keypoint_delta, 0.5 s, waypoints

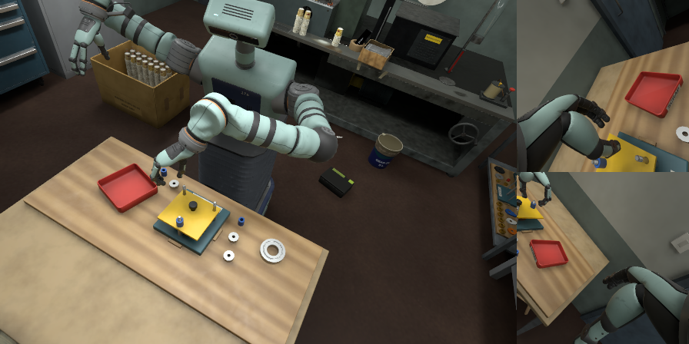R -379 476 757, 0 100 0, -36 0 -93, 81, tips 13 -10 103, 18 89 104, 3 90 105. L -125 575 468, 0 100 0, 86 0 52, 30, tips 13 -18 105, 20 -61 106, 6 -61 105. Base. Camera 740, 12 74 66, 99 -16 0

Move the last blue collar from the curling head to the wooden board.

R500500500 L532522424496500513506501486t499499500i500500500m500500500 B500500500
